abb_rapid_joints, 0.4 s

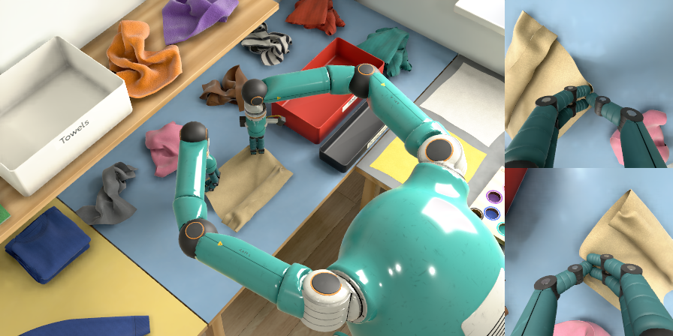R joints 105 48 -68 78 -92 90 100, 595 -123 56, -2 3 -100, -68 74 4, 0, tips 0 -4 142, 12 5 144, -12 7 145. L joints 108 38 -67 65 -96 92 84, 622 77 59, -1 -1 -100, 83 56 -1, 0, tips 0 5 143, 12 -6 145, -12 -7 145. Torso joints 364. Base. Camera -197 725 1614, 40 -41 -82, -76 -65 -4
T_ROB_R: MoveAbsJ [105.1,48.5,-68.4,77.8,-92.0,89.9,99.7], vmax, fine, tool0;
T_ROB_R: g_MoveTo 0.0;
T_ROB_R: Set_thumb [0.0,-3.6,141.9];
T_ROB_R: Set_index [11.5,4.9,144.0];
T_ROB_R: Set_middle [-11.5,7.3,145.0];
T_ROB_L: MoveAbsJ [108.0,38.1,-67.3,65.1,-95.6,91.7,84.2], vmax, fine, tool0;
T_ROB_L: g_MoveTo 0.0;
T_ROB_L: Set_thumb [0.0,4.8,143.1];
T_ROB_L: Set_index [11.5,-5.9,144.8];
T_ROB_L: Set_middle [-11.5,-7.1,145.0];
Set_torso [364.2];
Set_base [0.0,0.0,0.0];

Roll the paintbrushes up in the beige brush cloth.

T_ROB_R: MoveAbsJ [105.4,48.7,-68.5,79.0,-92.3,90.2,99.7], vmax, fine, tool0;
T_ROB_R: Set_thumb [0.0,9.2,134.9];
T_ROB_R: Set_index [11.5,-5.6,138.9];
T_ROB_R: Set_middle [-11.5,-5.6,138.9];
T_ROB_L: MoveAbsJ [107.9,39.0,-67.2,67.3,-95.7,91.8,84.9], vmax, fine, tool0;
T_ROB_L: Set_thumb [0.0,-10.0,134.2];
T_ROB_L: Set_index [11.5,6.2,139.2];
T_ROB_L: Set_middle [-11.5,5.5,139.2];
Set_base [-0.2,-0.1,0.0];
